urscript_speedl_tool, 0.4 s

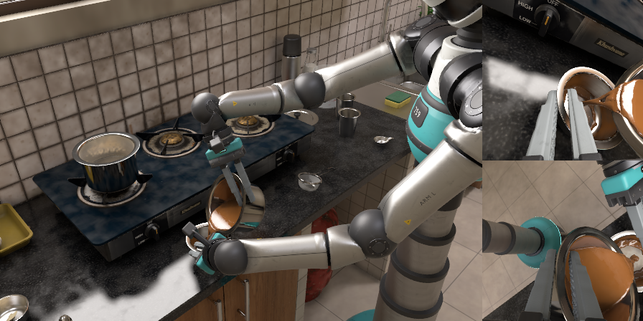R -1 642 826, 37 86 -35, -92 39 -3, 16. L -122 762 785, -41 59 70, 52 -48 71, 12. Camera 804, -1 54 84, 100 2 0

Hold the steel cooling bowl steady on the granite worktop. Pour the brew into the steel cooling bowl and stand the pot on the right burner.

speedl(in_tool([0.004, 0.005, 0.000, 0.06, -0.03, 0.04]), a=5) # right
rq_move(255) # right
speedl(in_tool([0.000, 0.000, 0.000, 0.00, 0.00, 0.00]), a=5) # left
rq_move(229) # left
